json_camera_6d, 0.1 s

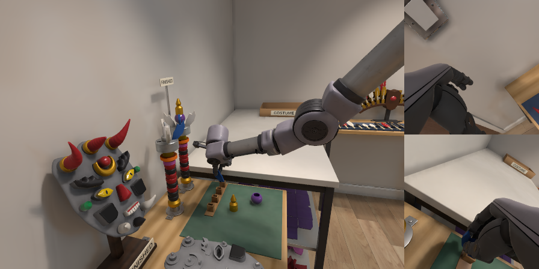R 61 157 906, -7 94 35, 34 -31 89, 3, tips 15 39 124, 21 57 125, 5 56 125, -11 40 64, -27 38 58. L -308 243 23, 6 95 30, 94 5 -35, 96, tips 15 12 123, 26 -105 124, 5 -106 125, -16 -106 122, -40 -102 103. Base. Camera 500, -6 -95 -30
{"right": {"position": [0.061, 0.157, 0.906], "rotation": [-0.939, -0.176, 0.295, 0.337, -0.305, 0.891], "gripper": 0.003, "thumb": [0.015, 0.039, 0.124], "index": [0.021, 0.057, 0.125], "middle": [0.005, 0.056, 0.125], "ring": [-0.011, 0.040, 0.064], "little": [-0.027, 0.038, 0.058]}, "left": {"position": [-0.308, 0.243, 0.023], "rotation": [0.343, -0.307, 0.888, 0.937, 0.048, -0.345], "gripper": 0.096, "thumb": [0.015, 0.012, 0.123], "index": [0.026, -0.105, 0.124], "middle": [0.005, -0.106, 0.125], "ring": [-0.016, -0.106, 0.122], "little": [-0.040, -0.102, 0.103]}, "base": [0.000, 0.000, 0.000]}

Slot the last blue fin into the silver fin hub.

{"right": {"position": [0.061, 0.157, 0.905], "rotation": [-0.939, -0.177, 0.295, 0.337, -0.305, 0.891], "gripper": 0.000, "thumb": [0.017, 0.056, 0.117], "index": [0.020, 0.049, 0.122], "middle": [0.005, 0.048, 0.121], "ring": [-0.011, 0.040, 0.061], "little": [-0.027, 0.038, 0.056]}, "left": {"position": [-0.308, 0.243, 0.022], "rotation": [0.343, -0.307, 0.888, 0.937, 0.048, -0.345], "gripper": 0.096, "thumb": [0.015, 0.012, 0.123], "index": [0.026, -0.105, 0.124], "middle": [0.005, -0.106, 0.125], "ring": [-0.016, -0.106, 0.122], "little": [-0.040, -0.102, 0.103]}, "base": [0.000, 0.000, 0.000]}
